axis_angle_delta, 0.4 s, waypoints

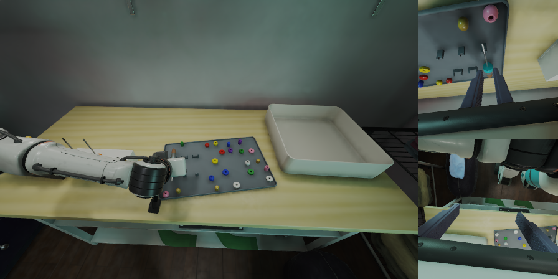R 201 -280 355, 0 0 -100, 0 100 0, 128. L 478 186 60, 69 16 -71, -23 97 0, 22. Base. Camera 152 9 506, 71 8 -70, 11 -99 0

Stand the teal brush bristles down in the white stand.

right position: 0.0 0.0 0.0
left position: 0.1 -0.1 -3.4; rotation: 0.95 0.32 -0.01 0.1
base: 0.0 0.0 0.0
